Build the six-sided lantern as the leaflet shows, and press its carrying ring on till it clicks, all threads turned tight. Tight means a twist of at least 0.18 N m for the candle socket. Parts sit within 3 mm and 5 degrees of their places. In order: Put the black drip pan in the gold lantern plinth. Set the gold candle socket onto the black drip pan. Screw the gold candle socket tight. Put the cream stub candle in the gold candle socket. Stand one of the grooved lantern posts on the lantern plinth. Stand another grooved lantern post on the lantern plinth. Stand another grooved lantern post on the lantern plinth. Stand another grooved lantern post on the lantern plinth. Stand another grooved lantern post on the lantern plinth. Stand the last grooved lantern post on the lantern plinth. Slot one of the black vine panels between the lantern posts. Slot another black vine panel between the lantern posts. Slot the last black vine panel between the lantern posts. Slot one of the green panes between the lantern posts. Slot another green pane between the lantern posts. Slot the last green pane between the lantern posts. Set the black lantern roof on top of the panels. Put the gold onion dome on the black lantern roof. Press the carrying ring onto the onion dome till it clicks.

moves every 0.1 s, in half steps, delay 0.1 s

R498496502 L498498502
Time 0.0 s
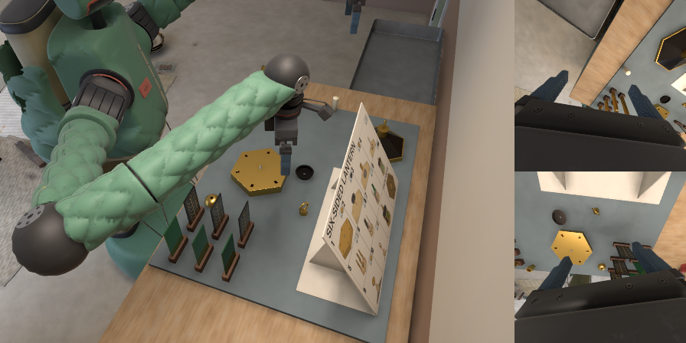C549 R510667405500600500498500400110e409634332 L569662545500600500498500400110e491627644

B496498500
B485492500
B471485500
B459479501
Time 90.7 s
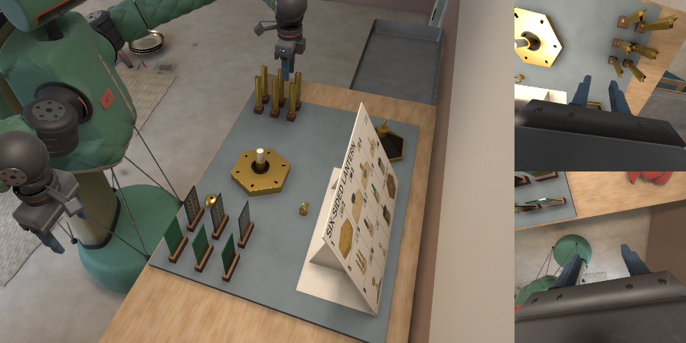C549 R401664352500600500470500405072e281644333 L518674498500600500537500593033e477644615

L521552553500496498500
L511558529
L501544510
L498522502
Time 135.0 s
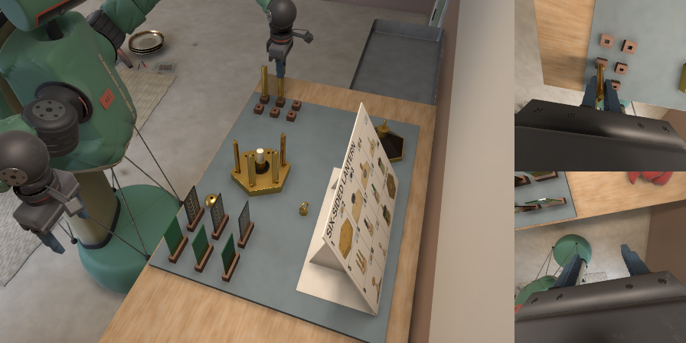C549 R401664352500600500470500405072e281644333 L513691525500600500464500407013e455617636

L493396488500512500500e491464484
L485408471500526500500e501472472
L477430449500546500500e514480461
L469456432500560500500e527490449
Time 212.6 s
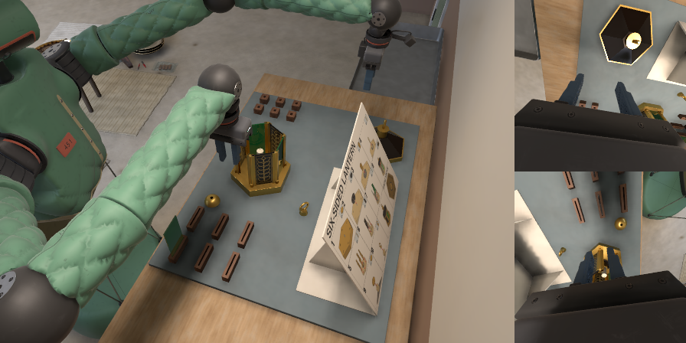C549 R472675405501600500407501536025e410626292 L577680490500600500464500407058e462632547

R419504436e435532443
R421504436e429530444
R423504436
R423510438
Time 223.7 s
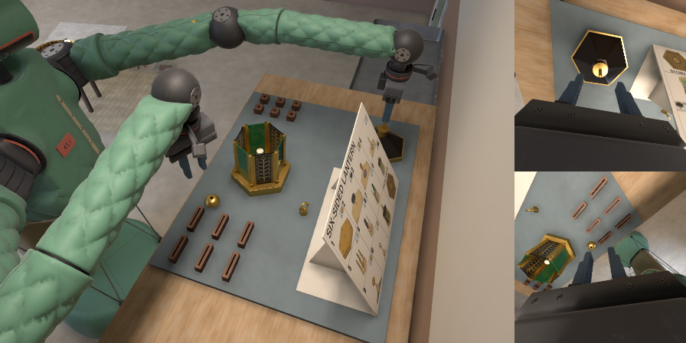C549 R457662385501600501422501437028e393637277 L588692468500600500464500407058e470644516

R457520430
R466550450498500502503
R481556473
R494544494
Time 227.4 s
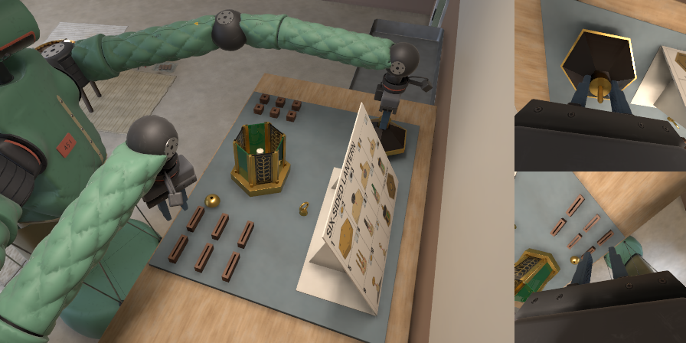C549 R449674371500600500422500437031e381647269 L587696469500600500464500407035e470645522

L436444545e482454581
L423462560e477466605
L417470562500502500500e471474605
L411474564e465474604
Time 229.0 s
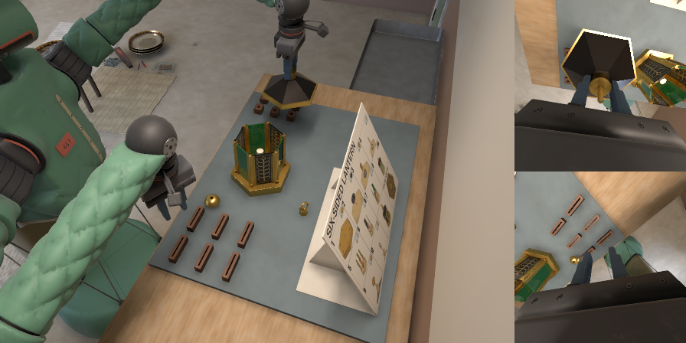C549 R448674371500600500422500437031e380648269 L515670486501600500461500408035e437616587

L449470407e525476443
L453472407498502500500e527478437
L455474406e527478433
L455474406e528478427
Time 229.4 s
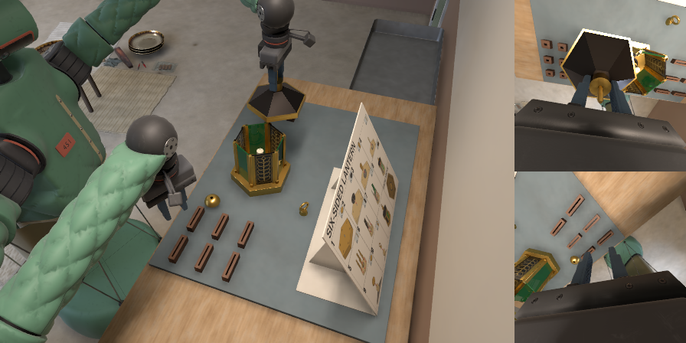C549 R448674371500600500422500437031e381647269 L505665465501600500460500408035e440610575

L457472408500502500500e526478425
L457484408e526484425
L460504418e525492431
L473522445e524506453
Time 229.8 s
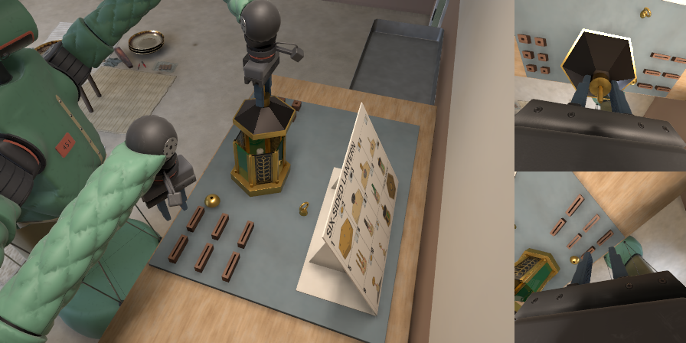C549 R448674370500600500422500437031e381647269 L496663445501600500459500409035e444605561

L487534477e521518477
L496526500e514518491
Le510512493
hold
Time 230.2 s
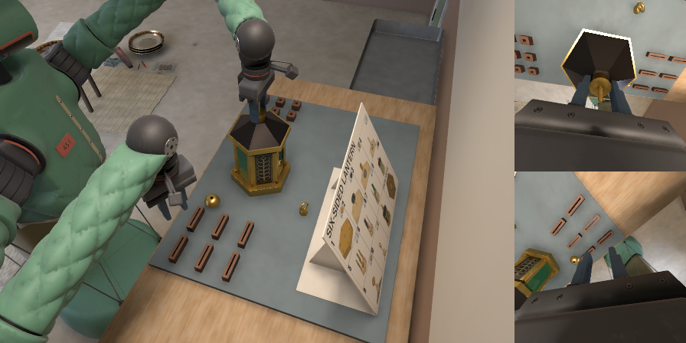C549 R449674371500600500422500437031e381647269 L495668442501600500459500409035e446606560

hold
hold
hold
hold
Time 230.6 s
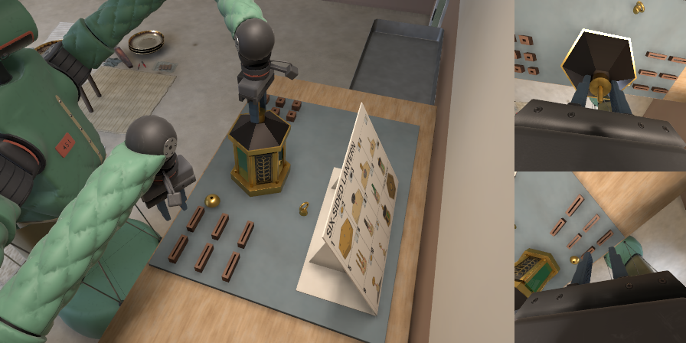C549 R448674370500600500422500437031e381647269 L494668441501600500459500409035e446606559

L500496504
hold
hold
hold
L496506502
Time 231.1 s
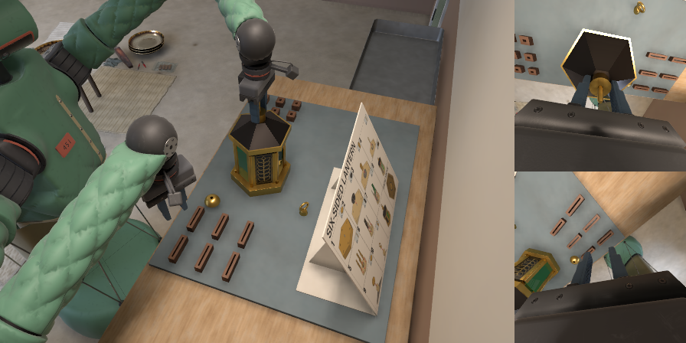C549 R448674371500600500422500437031e381647269 L495668442501600500459500409035e446607559

L496518502
L496518502
L498512502
L496508502
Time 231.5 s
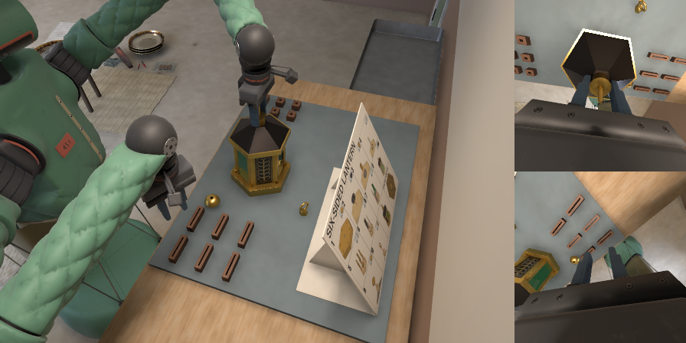C549 R449674371500600500422500437031e381647269 L494672442501600500459500409035e447609560

L496508502e508508490
L498506502e508508490
L498504502e508510490
L498500502e508510490
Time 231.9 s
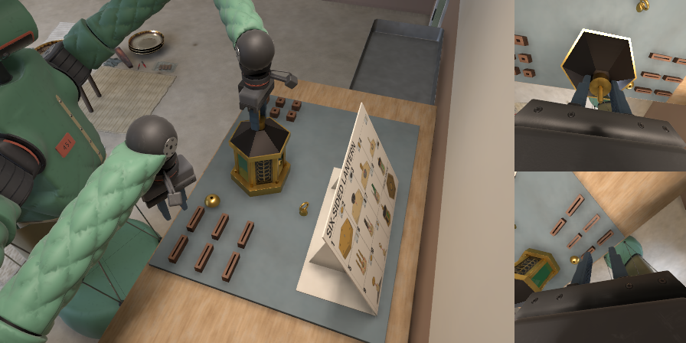C549 R448674371500600500422500437031e381647269 L494675442501600500459500409035e448609560

L498498504e508508490
Le508508490
hold
L498500502500500500521
hold
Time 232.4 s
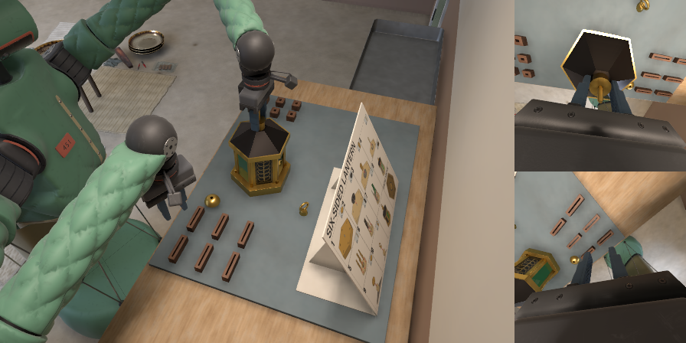C549 R448674371500600500422500437031e381647269 L494675442501600499459500409035e448609560

hold
hold
hold
hold
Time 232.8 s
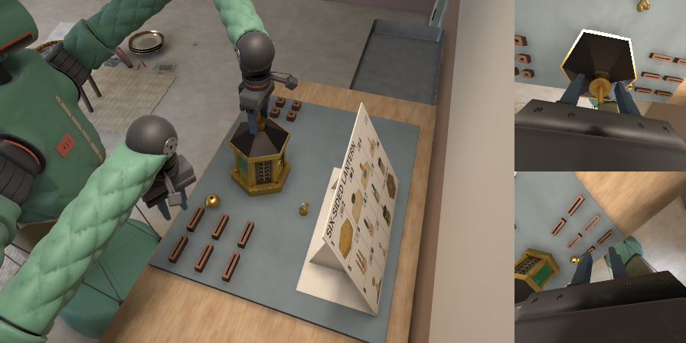C549 R448674371500600500422500437031e381647269 L494676442501600499459500409056e448610560

hold
hold
L496496502
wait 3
R503510520500506500503 L498476502
R508528540500516500510e535490516 L498454502
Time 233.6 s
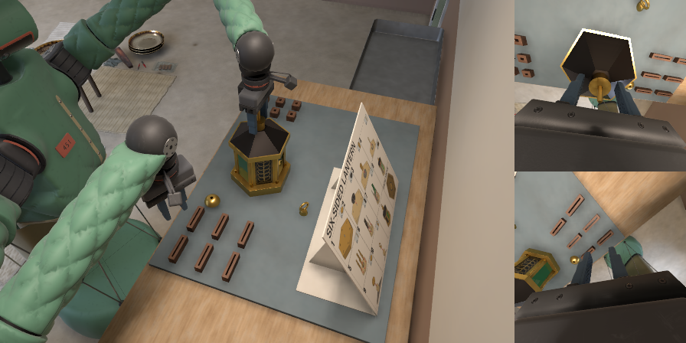C549 R449675372500600500421500438034e382647270 L494674441501600499459500409056e447609560

R513546563500524500500e553486525 L498428504e493478486
R516558579500532498508e570486534 L498408506e489472487
R518562585500534498500e580490540 L501402520e484472497
R518564587500536500508e586492546 L504412540e481480511
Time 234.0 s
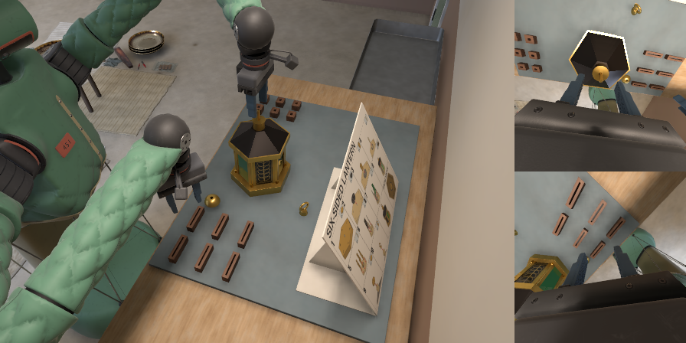C549 R453687387500600500410500457049e395643276 L494656443501600499459500409056e443602560

R518564587500536500500e588496550 L509442569e482498535
R518564587500534498507e585498554 L512474589e483514553
R518566587502534498500e587502558 L515496601e483524563
R518560581502534500504e579506558 L513508601e485528563
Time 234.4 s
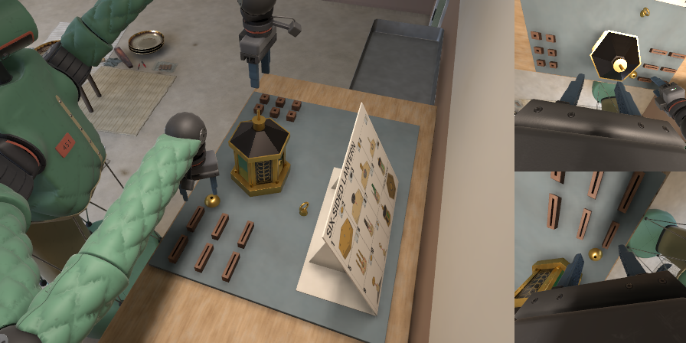C549 R457702406500600500402500482064e414642288 L497649461501600499459499409056e437603573

R513546563500526500500 L513510599e485530561
R508532544500518498500 L513512599e483534561
R503514524502510498500 L513512599e481534559
R500502508 L513512601e479534557
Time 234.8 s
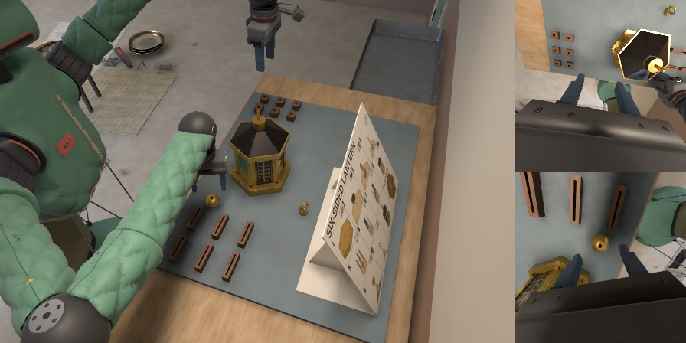C549 R459710416500600500400500497068e423642296 L501653482501600499459500409056e431608588

L513510603e477534555
L513512601e477536553
L515512599e480534547
L515514599e480534545
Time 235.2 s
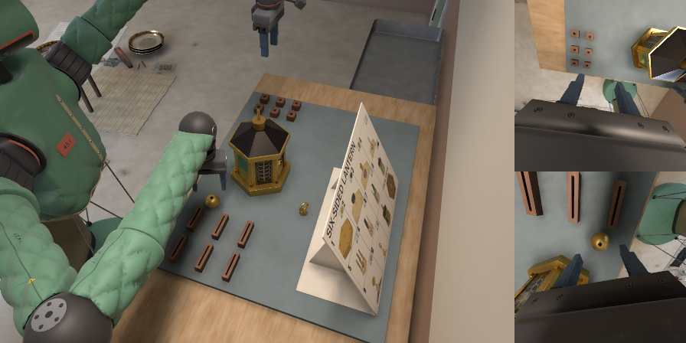C549 R459710416500600500400500497068e423642296 L504656504501600499459499409056e423615601

L513520595e480534541
L512532589e482538539
L509550567e492540530
R498498500 L506564544502500500500e501538520
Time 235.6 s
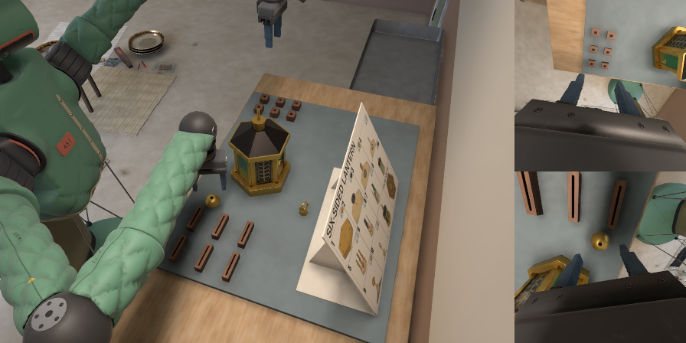C549 R459710416500600500400500497068e423642296 L507663522501600499459499409056e417623612

L501560522e508530508
L500546506e510522503
L498520498500500500500
L496502498
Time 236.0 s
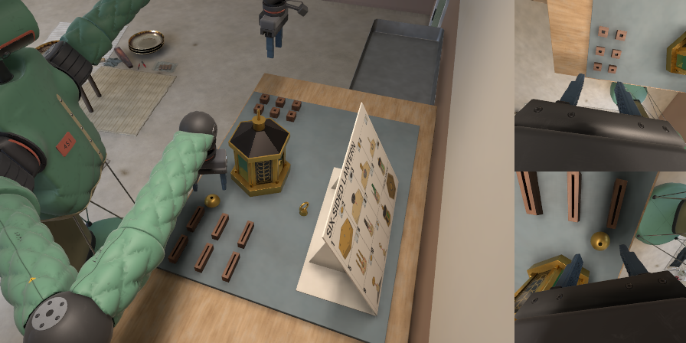C549 R459710416500600500400500497068e423642296 L507674525500600500459500409056e417627614

hold
hold
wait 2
R498498498 L498498496
R498498496 L498498494
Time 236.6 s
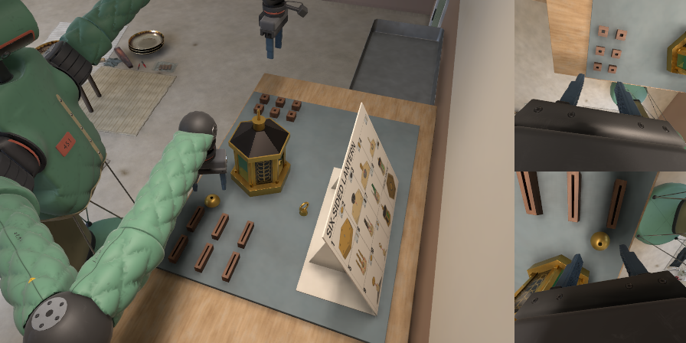C549 R459710416500600500400500497068e423642296 L507674525500600500459500409056e417627614

hold
L498496498
hold
hold
R498518500
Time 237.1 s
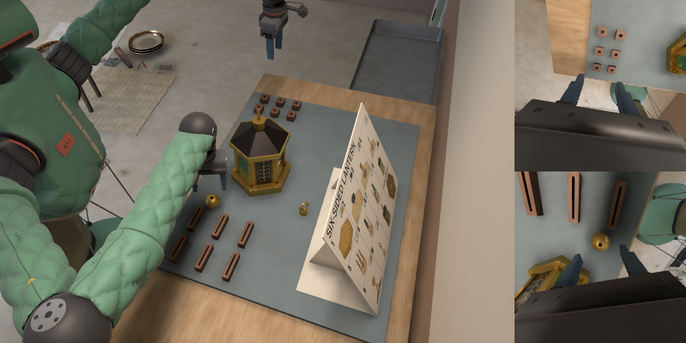C549 R459710416500600500400500497068e423642296 L507674525500600500459500409056e417627614

R498538500
R498550500
R498550498
R496544498
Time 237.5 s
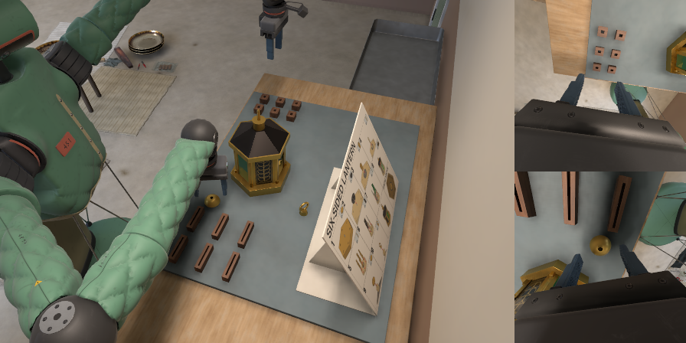C549 R459719416500600500400500497068e425648296 L508674525500600500459500409056e417627614

R498538500e512518507
R498520500
R498506500
hold
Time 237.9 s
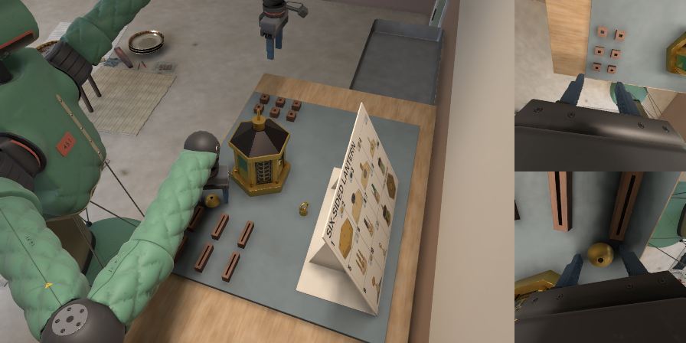C549 R459726416500600500400500497068e426649296 L507674525500600500459500409056e417627614

R498498500500500500460
R498496498500500500460
R498496498500500500460
R498498500500500500460
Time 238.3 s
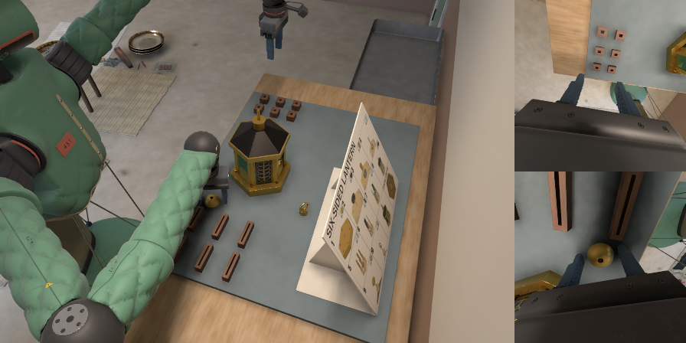C549 R459726416500600500400500497051e426649296 L507674525500600500459500409056e417627614

R498498500500500500460
R498498500500500500490
R498498500500500500490
R498498500500500500490
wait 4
R498478500
R498454500
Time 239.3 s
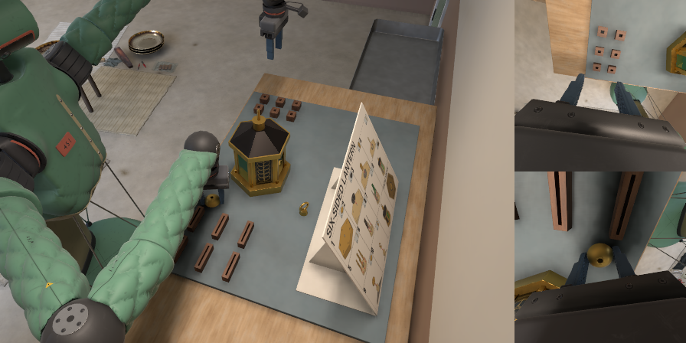C549 R459725416500600500400500497044e426649296 L507674525500600500459500409056e417627614

R504426502
R512408509e501460514
R521400515e509454524
R529404521e515458529
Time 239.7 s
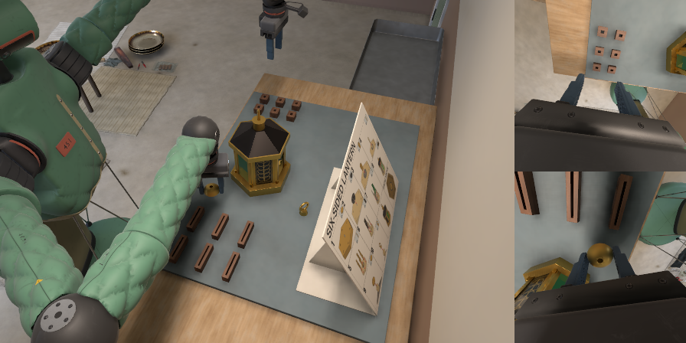C549 R461709417500600500400500497044e425640298 L507674525500600500459500409056e417627614

R537406526e520460535
R541412530e526464541
R544410532e528462545
R544412532
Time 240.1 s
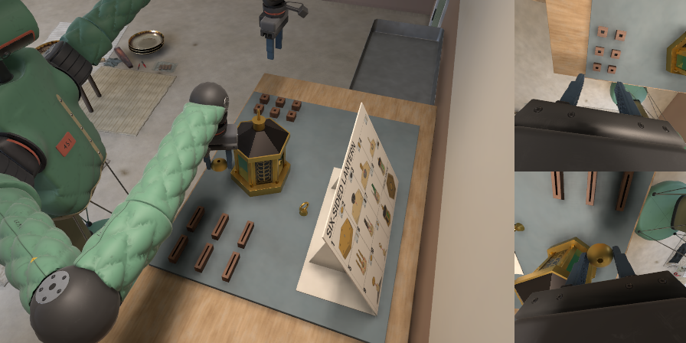C549 R470689424499600500400499497044e429631306 L508674525500600500459500409056e417627614

R544410532
R542414532
R542414532e525464553
R544412532e523462555
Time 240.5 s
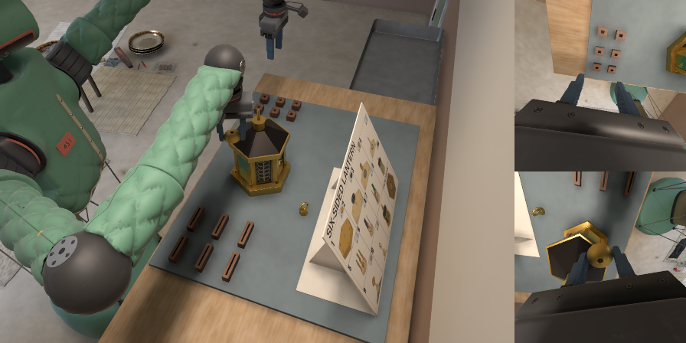C549 R480671431499600500400499497044e433622316 L507674525500600500459500409056e417627614

R545412530e523468555
R543420530e525474555
R543456530e529486554
R539496528
